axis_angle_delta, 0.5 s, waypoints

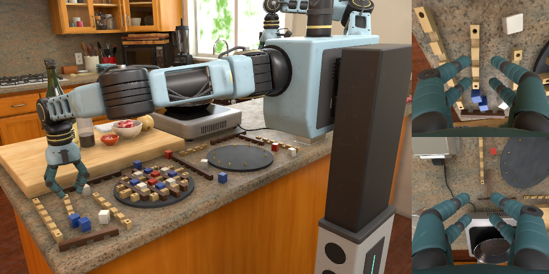R 405 -246 323, 0 0 -100, 0 100 0, 28, tips 19 -22 132, 19 22 131, -19 22 131, -19 -22 131. L 425 560 61, 0 0 -100, -17 -98 0, 27, tips 19 22 131, 19 -21 131, -19 -21 131, -19 21 131. Base. Camera -426 784 469, 73 -61 -32, -65 -76 -2

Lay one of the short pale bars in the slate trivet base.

right position: 0.0 0.0 0.0; gripper: 2.8; thumb: 0.0 0.0 0.0; index: 0.0 0.1 -0.1; middle: 0.0 0.1 -0.1; ring: 0.0 -0.1 -0.1
left position: -0.1 1.2 -1.4; rotation: 0.80 -0.26 -0.55 0.5; gripper: 2.8; thumb: 0.0 -0.1 0.0; index: 0.0 0.0 0.0; middle: 0.0 0.0 0.0; ring: 0.0 0.0 0.0
base: 0.0 0.0 0.0
